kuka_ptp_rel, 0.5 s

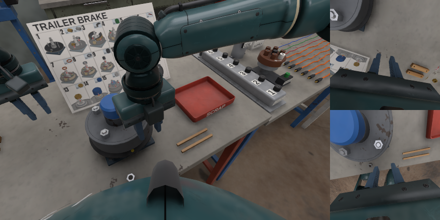R joints 107 9 -98 109 105 -80 66, 326 38 133, -1 -1 -100, 52 -85 0, 34. L joints 108 74 -104 116 -84 91 -100, 389 338 126, 0 -1 -100, -63 78 0, 25. Torso joints 365. Base. Camera 108 0 451, 66 0 -75, 0 -100 0

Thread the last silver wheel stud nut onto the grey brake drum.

R: PTP_REL {A1 -4.61, A2 -1.64, A3 0.47, A4 4.27, A5 -5.74, A6 -0.05, A7 -44.29}
